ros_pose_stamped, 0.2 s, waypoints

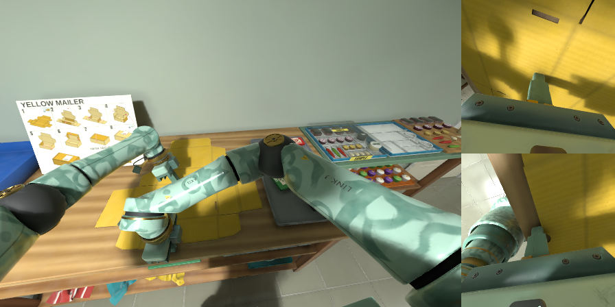R 351 117 12, 0 1 -100, 99 -16 -1, 0. L 572 102 17, -26 -30 -92, 97 -8 -25, 0. Base. Head -13 42. Camera 171 -18 516, 72 -16 -67, -22 -98 0
right_pose: {position: {x: 0.3510, y: 0.1174, z: 0.0121}, orientation: {x: -0.762, y: -0.647, z: 0.000, w: 0.004}}
right_gripper: {position: 0.0000}
left_pose: {position: {x: 0.5717, y: 0.1018, z: 0.0174}, orientation: {x: 0.708, y: 0.676, z: -0.202, w: 0.018}}
left_gripper: {position: 0.0000}
base: {forward: 0.0000, left: 0.0000, turn_left: 0.000}
head: {pan: -0.219, tilt: 0.742}

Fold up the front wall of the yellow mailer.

right_pose: {position: {x: 0.3555, y: 0.1167, z: 0.0147}, orientation: {x: -0.763, y: -0.646, z: -0.001, w: 0.004}}
right_gripper: {position: 0.0004}
left_pose: {position: {x: 0.5711, y: 0.1021, z: 0.0101}, orientation: {x: 0.712, y: 0.673, z: -0.200, w: 0.018}}
left_gripper: {position: 0.0004}
base: {forward: 0.0003, left: 0.0001, turn_left: -0.001}
